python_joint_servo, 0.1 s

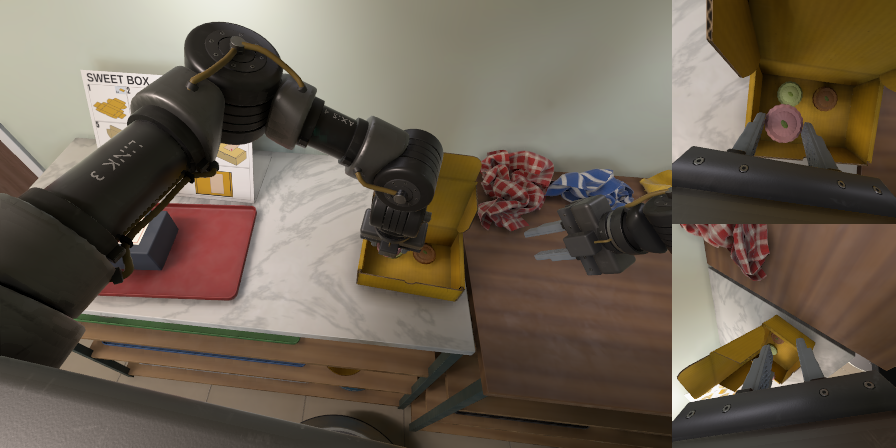R joints 88 62 -97 119 -51 -9 13, 511 -283 180, 34 39 -85, -66 -54 -51, 34. L joints 92 -5 -113 94 -69 -20 3, 513 -25 103, 34 -3 -94, -11 -99 -1, 52. Torso joints 822. Base. Head 11 53. Camera 123 13 669, 59 11 -80, 19 -98 0
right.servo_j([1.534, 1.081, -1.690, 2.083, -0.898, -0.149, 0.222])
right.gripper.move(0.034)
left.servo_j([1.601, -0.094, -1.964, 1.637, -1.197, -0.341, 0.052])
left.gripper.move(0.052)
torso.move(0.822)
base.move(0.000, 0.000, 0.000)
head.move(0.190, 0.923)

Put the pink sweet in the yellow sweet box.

right.servo_j([1.534, 1.082, -1.690, 2.084, -0.898, -0.148, 0.222])
left.servo_j([1.575, -0.219, -1.956, 1.502, -1.169, -0.319, -0.040])
left.gripper.move(0.046)
